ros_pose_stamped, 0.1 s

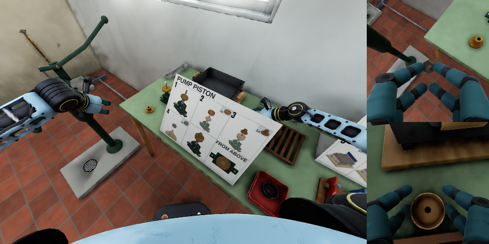R 522 -399 838, 54 39 -74, 59 -81 0, 45, tips 19 -31 131, 19 30 130, -19 35 131, -19 -35 131. L 543 305 969, 58 8 -81, -12 -98 -18, 13, tips 19 16 131, 19 -14 131, -19 -9 129, -19 9 129. Base. Camera 125 -8 1374, 60 -6 -80, -10 -99 0
right_pose: {position: {x: 0.5224, y: -0.3987, z: 0.8376}, orientation: {x: -0.887, y: -0.289, z: -0.342, w: 0.111}}
right_gripper: {position: 0.0447}
right_thumb: {thumb_x: 0.0186, thumb_y: -0.0313, thumb_z: 0.1307}
right_index: {index_x: 0.0186, index_y: 0.0296, index_z: 0.1302}
right_middle: {middle_x: -0.0186, middle_y: 0.0348, middle_z: 0.1311}
right_ring: {ring_x: -0.0186, ring_y: -0.0352, ring_z: 0.1308}
left_pose: {position: {x: 0.5429, y: 0.3048, z: 0.9687}, orientation: {x: -0.947, y: 0.083, z: -0.302, w: 0.068}}
left_gripper: {position: 0.0134}
left_thumb: {thumb_x: 0.0186, thumb_y: 0.0156, thumb_z: 0.1312}
left_index: {index_x: 0.0186, index_y: -0.0139, index_z: 0.1307}
left_middle: {middle_x: -0.0186, middle_y: -0.0085, middle_z: 0.1289}
left_ring: {ring_x: -0.0186, ring_y: 0.0095, ring_z: 0.1289}
base: {forward: 0.0000, left: 0.0000, turn_left: 0.000}

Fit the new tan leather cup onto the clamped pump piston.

right_pose: {position: {x: 0.5223, y: -0.3986, z: 0.8749}, orientation: {x: -0.887, y: -0.289, z: -0.342, w: 0.112}}
right_gripper: {position: 0.0483}
right_thumb: {thumb_x: 0.0186, thumb_y: -0.0325, thumb_z: 0.1308}
right_index: {index_x: 0.0186, index_y: 0.0322, index_z: 0.1305}
right_middle: {middle_x: -0.0186, middle_y: 0.0312, middle_z: 0.1311}
right_ring: {ring_x: -0.0186, ring_y: -0.0302, ring_z: 0.1308}
left_pose: {position: {x: 0.5427, y: 0.3049, z: 0.9688}, orientation: {x: -0.947, y: 0.083, z: -0.302, w: 0.067}}
left_gripper: {position: 0.0000}
left_thumb: {thumb_x: 0.0186, thumb_y: 0.0123, thumb_z: 0.1303}
left_index: {index_x: 0.0176, index_y: -0.0078, index_z: 0.1288}
left_middle: {middle_x: -0.0186, middle_y: -0.0089, middle_z: 0.1287}
left_ring: {ring_x: -0.0186, ring_y: 0.0091, ring_z: 0.1289}
base: {forward: 0.0000, left: -0.0001, turn_left: 0.000}
